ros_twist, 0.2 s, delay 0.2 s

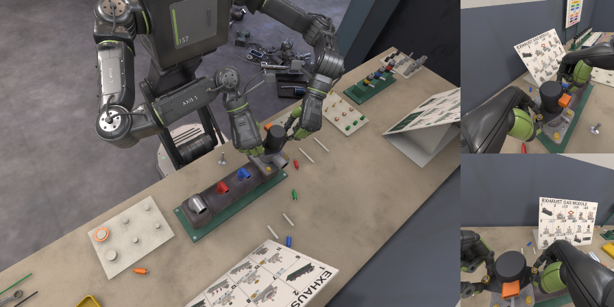R 521 -44 213, 21 38 -90, 87 -50 0, 2, tips 16 35 124, 16 60 125, 7 44 72, -10 40 63, -21 39 57. L 523 58 212, -22 -38 -90, -87 50 0, 2, tips 15 -35 123, 16 -60 124, 6 -44 70, -10 -40 62, -21 -39 56. Base. Camera 769 -378 821, -40 35 -85, 58 81 6

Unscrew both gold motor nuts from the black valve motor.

right_twist: {linear: {x: 0.001, y: -0.002, z: -0.002}, angular: {x: 0.01, y: 0.05, z: 1.60}}
right_gripper: {position: 0.000}
right_thumb: {thumb_x: 0.000, thumb_y: 0.000, thumb_z: 0.000}
right_index: {index_x: 0.000, index_y: 0.000, index_z: 0.000}
right_middle: {middle_x: 0.000, middle_y: 0.000, middle_z: -0.006}
right_ring: {ring_x: 0.000, ring_y: 0.000, ring_z: 0.000}
right_little: {little_x: -0.003, little_y: 0.004, little_z: -0.005}
left_twist: {linear: {x: -0.007, y: -0.003, z: 0.002}, angular: {x: -0.01, y: 0.00, z: 1.58}}
left_gripper: {position: 0.000}
left_thumb: {thumb_x: 0.000, thumb_y: 0.000, thumb_z: 0.000}
left_index: {index_x: 0.000, index_y: 0.000, index_z: 0.000}
left_middle: {middle_x: 0.000, middle_y: 0.000, middle_z: -0.007}
left_ring: {ring_x: 0.000, ring_y: -0.002, ring_z: -0.005}
left_little: {little_x: -0.001, little_y: -0.003, little_z: -0.005}
cmd_vel: {linear: {x: 0.000, y: 0.000}, angular: {z: 0.00}}
